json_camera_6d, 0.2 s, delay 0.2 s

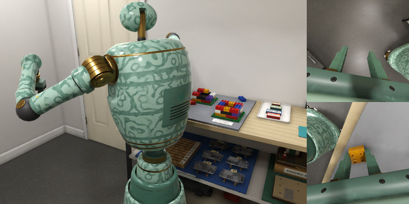R -72 3 1546, 1 94 35, -16 -35 92, 31. L -615 -9 1207, -17 84 51, 98 13 12, 45. Base. Camera 571, -1 -94 -35
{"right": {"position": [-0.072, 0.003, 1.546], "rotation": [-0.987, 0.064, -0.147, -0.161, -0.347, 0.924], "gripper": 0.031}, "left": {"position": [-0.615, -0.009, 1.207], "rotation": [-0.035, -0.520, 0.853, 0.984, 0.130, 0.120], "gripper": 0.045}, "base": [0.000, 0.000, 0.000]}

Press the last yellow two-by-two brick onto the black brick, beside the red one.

{"right": {"position": [-0.061, -0.014, 1.547], "rotation": [-0.994, 0.048, -0.100, -0.111, -0.348, 0.931], "gripper": 0.000}, "left": {"position": [-0.615, -0.009, 1.207], "rotation": [-0.035, -0.520, 0.853, 0.984, 0.131, 0.120], "gripper": 0.045}, "base": [0.000, 0.000, 0.000]}
